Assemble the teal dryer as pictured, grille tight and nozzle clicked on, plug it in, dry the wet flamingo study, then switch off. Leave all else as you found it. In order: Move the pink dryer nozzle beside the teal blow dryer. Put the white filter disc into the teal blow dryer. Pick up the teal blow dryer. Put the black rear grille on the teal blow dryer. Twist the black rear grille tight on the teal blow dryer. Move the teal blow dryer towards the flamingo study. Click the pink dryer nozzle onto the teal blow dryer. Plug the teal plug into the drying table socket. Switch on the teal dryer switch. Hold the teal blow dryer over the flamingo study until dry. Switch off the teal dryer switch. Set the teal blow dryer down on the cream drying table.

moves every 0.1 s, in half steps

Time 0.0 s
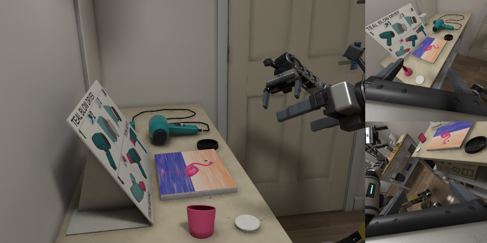C518 R583574516472552419427543553110e655589568 L556552401436549559577538552110e607578322

hold
R500496500 L500496500
R500488500e500488500 L500488500e500488500
R500476500e500474500 L500476500e501474499
R500464500e500464500 L500462500e500464500
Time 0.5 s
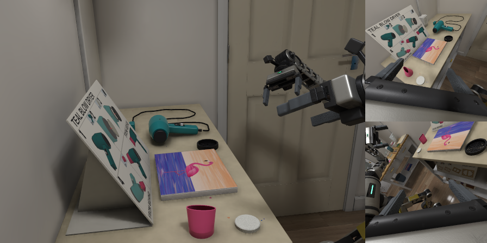C518 R583570516472552419427543553110e655586568 L556548401436549559577538552110e606575322

R500454500e499454501 L500454500e496456502
R500450500e499452501 L500450500e496452502
R500452500e499454501 L500452500e497454500
R500456500e500456500 L500456500e499458501
R500458500e500458500 L500458500e500458500
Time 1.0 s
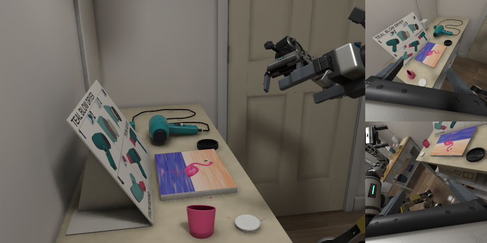C518 R583557516472552419427543553110e655573569 L556536401436550559577538552110e605563322

R500458500e500458500 L500458500e500458500
R500458500e500458500 L500458500e500458500
R500458500e500458500 L500458500e500458500
R500458500e500460500 L500458500e500458500
R500460500e500460500 L500460500e500460500
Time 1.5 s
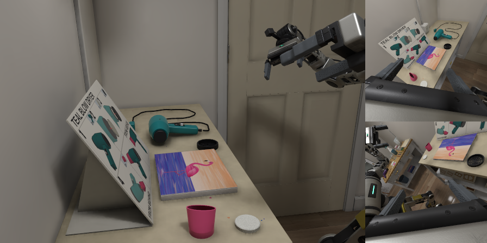C518 R583546516472552419427543553110e655562569 L556524401436550559577538552110e605552322

R500462500e500462500 L500462500e500460500
R500464500e500464500 L500464500e500464500
R500466500e500466500 L500466500e501466499
R500466500e500466500 L500468500e500466500
R500468500e500468500 L500468500e500468500
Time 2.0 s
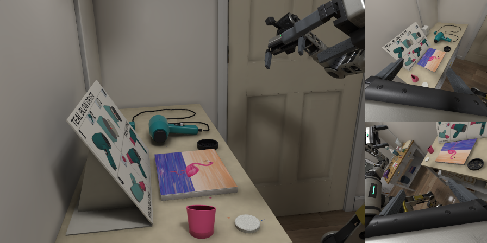C518 R583536516472552419427543553110e655552569 L556515401436550559577538552110e606542322

R500470500e501470499 L500468500e500468500
R500478500e501476496 L500476500e507472498
R500488500e501486496 Le510484498
L500498500
hold
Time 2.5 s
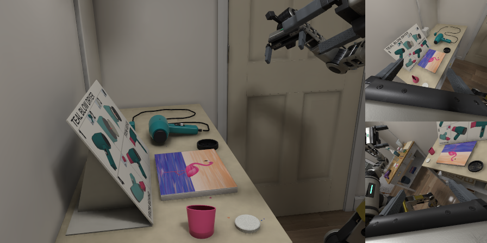C518 R583533516472551419427543553110e655547568 L556511401436550559577538552110e607537322

hold
L500498500
hold
B503500508
B509500524
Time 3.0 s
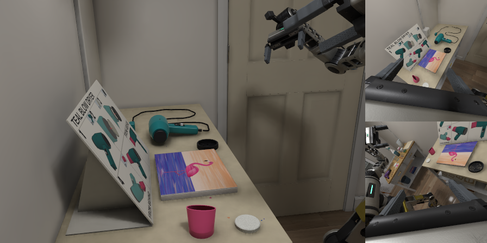C518 R581532515473551419426543552110e654547568 L556511400435549558576538553110e607537322

R497500497 B516501543
L497502497 B521501555
B523501557
B520501551
B514501538
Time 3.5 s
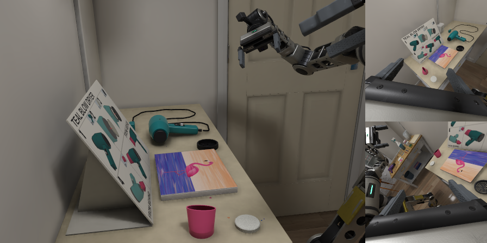C518 R557533499489552415418543537110e621547566 L555511381426550545565538566110e620537315

B507500519
hold
R502500504 L502498504
hold
hold
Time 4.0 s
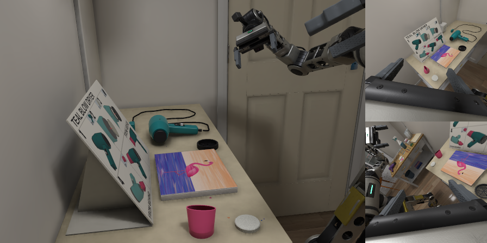C518 R556533498490552415417543535110e615547564 L555511380425549543564538567110e622537314

hold
hold
L486518503500494492474
L471540508503486481500
L455560513504480472500
L447574516504476466500
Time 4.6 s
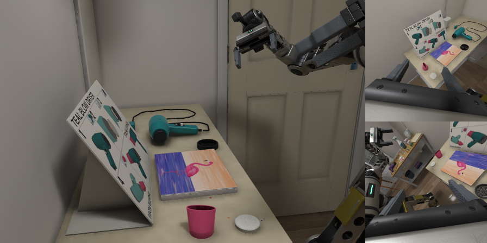C518 R556533498490552415417543535110e615547564 L550519381428558538562529573084e616536315

L441582517504472463500
L441586517504470463500
L441588517503470464500
L443588518502470469500
L443590518499472472500
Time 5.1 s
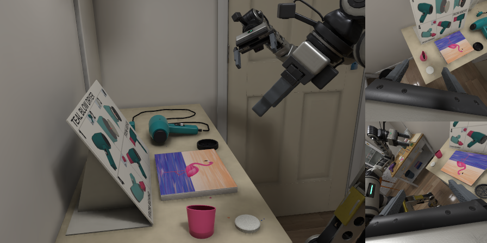C518 R556533498490552415417543535110e615547564 L534542386443579522546508589084e598542326

L446590518499472475500
L446588518499472475500
L446588518499472475500
L447590516501476479500
L448592515499480483500
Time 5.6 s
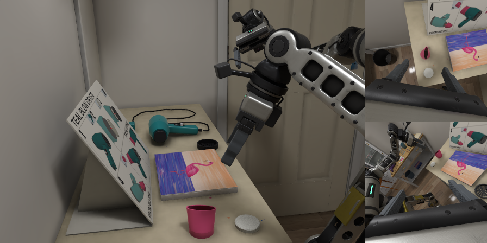C518 R555533498490552415417543535110e615547564 L519566391459591509524501597084e586548339

L451594512498486490500
L455592510500494494500
L462580506501498499500
L471562506
L483536504
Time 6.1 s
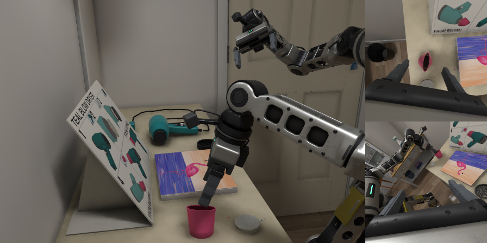C518 R555533498491552415417543535110e615547564 L508588393464593506517500599084e583554347

L494512500
hold
L500500500
hold
hold
hold
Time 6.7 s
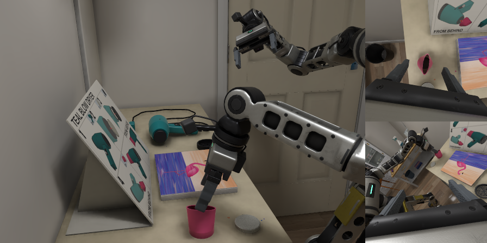C518 R556533498491552415417543535110e615547564 L508589393463593506517500599084e584555347

L499526501
L496552502
L496564502
L496558502
L496548502
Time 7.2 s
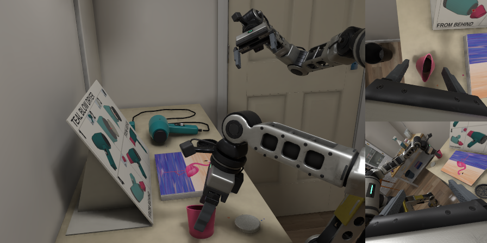C518 R556533498491552415417543535110e615547564 L507602394464593506517500599084e585559349

L496538502
L494534500
L493532502
L496520502
hold
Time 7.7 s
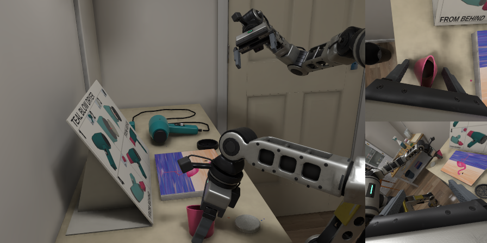C518 R556533498491552415417543535110e615547564 L505610394463593506517500599084e586562351

hold
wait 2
R500500500500500500464 L500500500500500500460
L500500500500500500460
L500500500500500500460
L500500500500500500490
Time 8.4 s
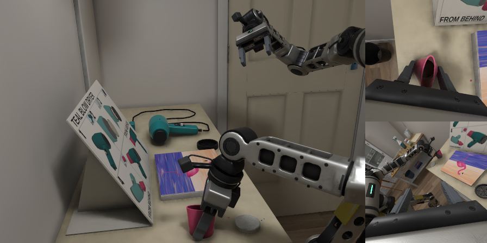C518 R556533498491552415417543535074e615547564 L505610394463593506517500599055e586562351

L500500500500500500490
L500500500500500500490
R497508486503500500500 L501484499
R491520459509502502500 L504452498
R486532433514502502500 L514424491
R482540416517502502500e451488488 L527412479500502500500e509478467
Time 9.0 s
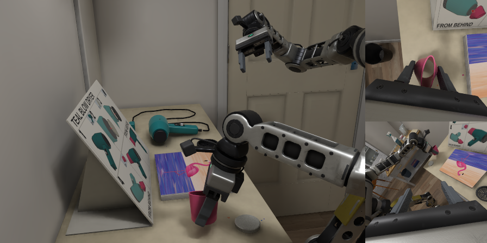C518 R553538488490558419417539539074e613544565 L508598393463593506517500599055e585559348

R481544409519502503500e429512470 L538412464500506503500
R479544405520502505500e416526455 L549420453500508503500
R479544405520504505500e413528444 L554424444500508503500
R479544405519504503500 L556426442501508501500
R479546407519504503500 L557428444501508501500
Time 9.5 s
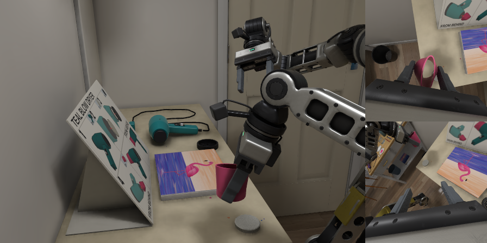C518 R548550463486571431417529547074e591550553 L521577380460591510524500597055e594552333

R479548407520502502500 L557428444501510501500
R479550407520502502500 L558426442501510501500
R479550407519504503500 L557426441500508503500
R481552409519504503500 L552432447500508503500
R482552410519502503500 L543444456501508501500
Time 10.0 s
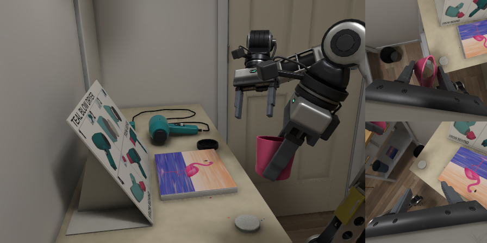C518 R542563439483582445417519553074e573553531 L535558365459590513531501595055e608542320

R481554412519502503500 L530462470
R479556410517504502500 L512482487500502500500
R478556412517504502500
R479556413517502502500
R481556412519502503500
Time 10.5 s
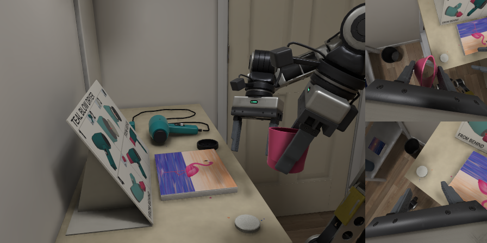C518 R537578415481589459418508557074e564554506 L538555362459590514533500594055e612540318

R482556413517504502500
R482550419516504501500
R486544433514502502500
R491530454509500502500
hold
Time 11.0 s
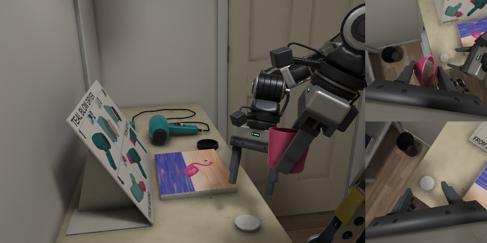C518 R533589398479593471419500558074e564552483 L538555362459590514533500594055e612540318

R498502496
hold
hold
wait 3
R500528497
R498554496
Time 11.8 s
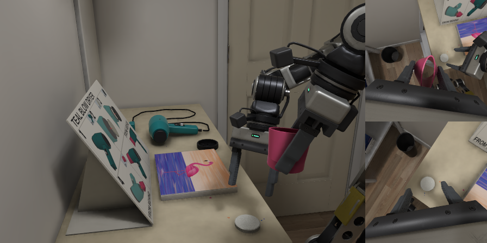C518 R533591398479593470419500558074e564552483 L538555362459590514533500594055e612540318

R498562496
R498556496
R498548496500502500500
R496540496
R496534496
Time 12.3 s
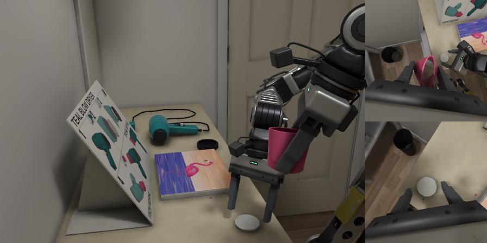C518 R532605397479593471419500559074e567558481 L538555362459590514533500594055e612540318

R498532496
R500520497
R499506499
hold
hold
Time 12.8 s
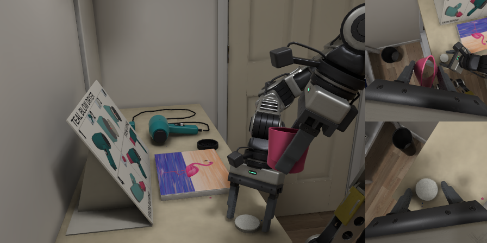C518 R532610396479593471419500559074e568559480 L538555362459590514533500594055e612540318

R500500500500500500497
hold
R500500500500500500497
hold
R500500500500500500497
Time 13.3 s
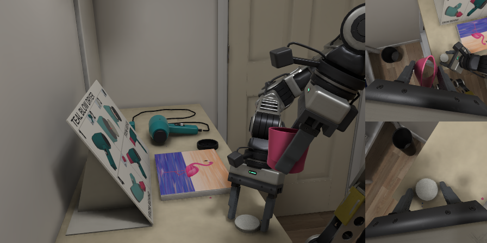C518 R532610396479593471419500559065e568559480 L538555362459590514533500594055e612540318

hold
R500500500500500500497
hold
R500500500500500500497
hold
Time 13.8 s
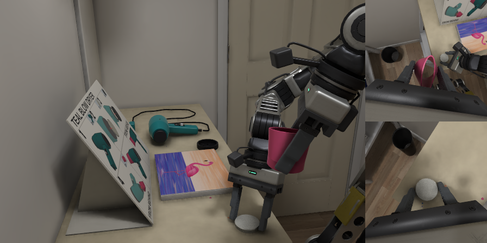C518 R532610396479593471419500559059e568559480 L538555362459590514533500594055e612540318

R500500500500500500497
hold
R500500500500500500497
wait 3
R500494500
R502466504
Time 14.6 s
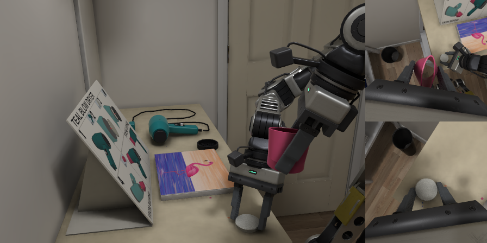C518 R532608396479593471419500559055e568559480 L538555362459590514533500594055e612540318

R505436510e488484510
R510418528499500501500
R512414549
R513422572497500503500
R516434586494500503500
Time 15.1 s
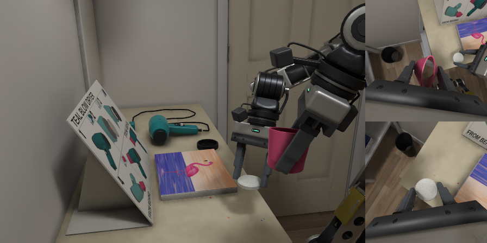C518 R535588409477592469419500559055e564554491 L538555362459590514533500594055e612540318

R518440593494500503500
R518440593494500503500
R519440591496502504500
R519440591497502503500
R519440591496500502500
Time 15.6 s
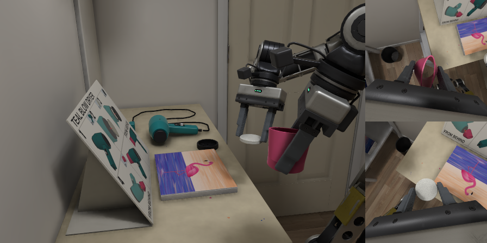C518 R540571433473589465420499560055e565551516 L538555362459590514533500594055e612540318

R518442590496500502500
R516450580496500502500
R513460563496500502500
R507478534
R503494511
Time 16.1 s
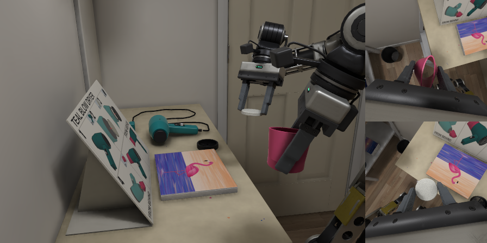C518 R543561449471588461420500560055e571547532 L538555363459590514533500594055e612540318

hold
hold
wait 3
B500500498
B500500492
B500500484
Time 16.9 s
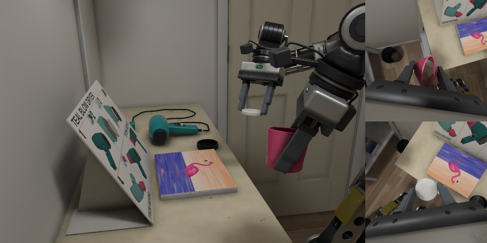C518 R544561450471588462421500561055e572547533 L537555363459590514534500594055e611540318

B500500475
R499500501 B500500467
L500500503 B500500459
B500500452
R500500503 B500500444
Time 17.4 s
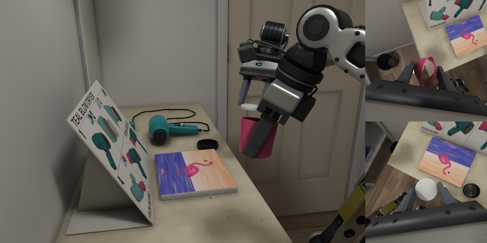C518 R545561463466588466429500571055e585547542 L528555379461590520546500589055e595540324

B500500438
B500500433
B500500428
L499500501 B500500424
B500500421
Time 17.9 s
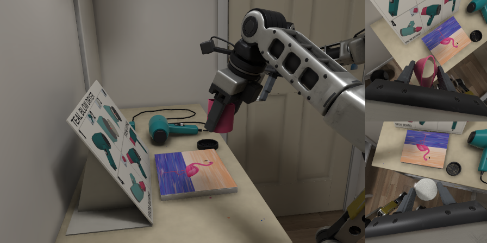C518 R554561489459588476449500586055e613547555 L516555412468590529567500574055e567540342

B500500418
B500500416
B500500416
B500500417
B500500418
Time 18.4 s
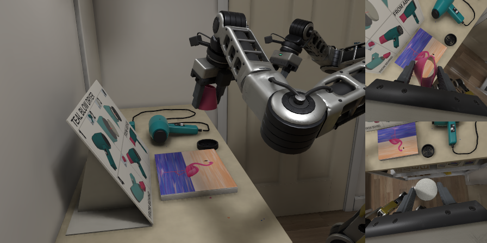C518 R574561515453588489478500598055e649547561 L513555454478590537586500551055e540540372

B500500420
B500500423
B500500427
B500500432
B500500437
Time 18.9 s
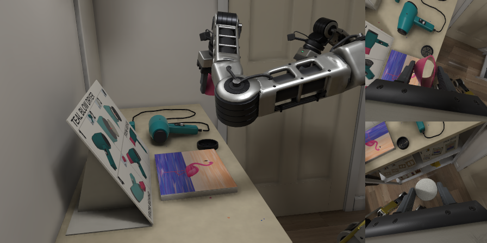C518 R597561533452588503506500600055e683547556 L522555491489590542597500525055e525540405

B500500443
B500500450
L500500497 B500500457
R499500499 B500500465
B500500473
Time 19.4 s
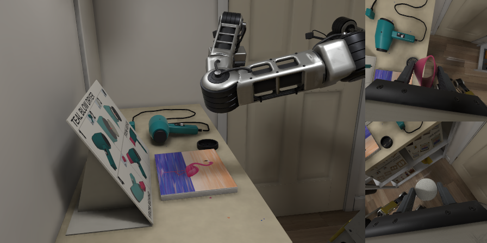C518 R614561541453588511524500597055e702547548 L533555512497590543600500507055e520540427

L499500499 B500500481
B500500490
R499500499 L499498499 B502500497
B509500501
R499500501 B520500501
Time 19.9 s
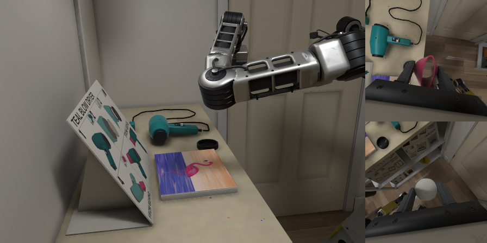C518 R617561543454588513527500596055e705547547 L535554517498590544600500503055e519540432

B531500501
B541500502
B550500502
L499502501 B557500502
B562500502
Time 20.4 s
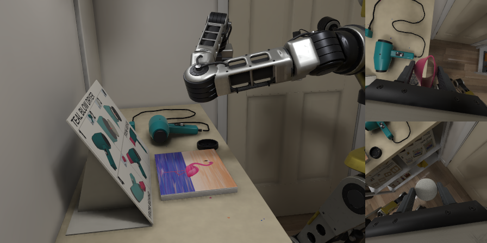C518 R607561563454588513527500596055e695547568 L524555537498590543600500504055e510540452

B565500503
B568500503
B569500503
B568500503
B564500503
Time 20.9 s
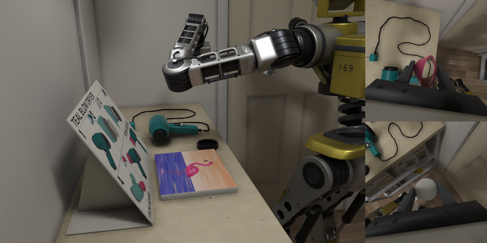C518 R590561596454588512526500597055e678547601 L508555568498590543600500505055e494540483

B559501503
B554501502
B547500502
B538500501
B527500501
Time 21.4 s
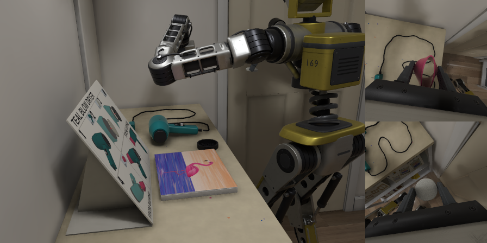C518 R576561620454588512525500597055e664547626 L495555592497590543600500506055e482540506

B517500501
hold
B501500504
B499500511
B500500519
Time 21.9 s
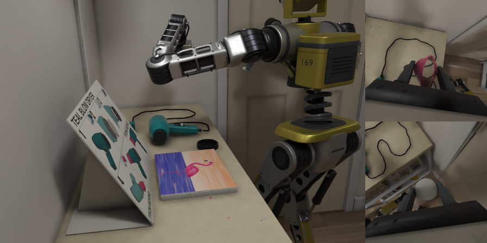C518 R573561623453588511523500597055e661547631 L492555594496590543600500507055e480540508

B501500527
R499500499 L499500499 B501500535
B500500543
B500500550
B500500556
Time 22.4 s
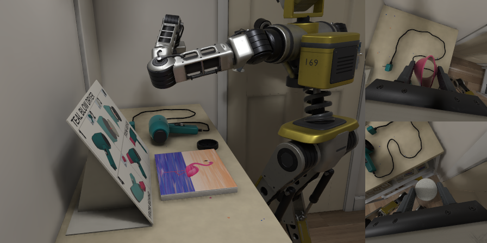C518 R559561617452588504510500600055e645547637 L483555577491590542598500521055e483540490

L500500500 B500500562
B500500567
R499500499 L500500497 B500500572
B500500576
L501500499500498500500 B499500579
